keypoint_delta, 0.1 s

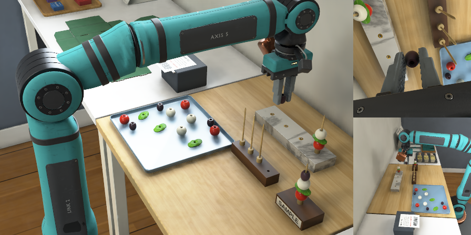R 258 647 1026, 0 100 0, -90 0 -45, 20. Camera 834, 0 57 82, 100 0 0

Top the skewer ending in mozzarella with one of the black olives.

R567505489497501497505501501
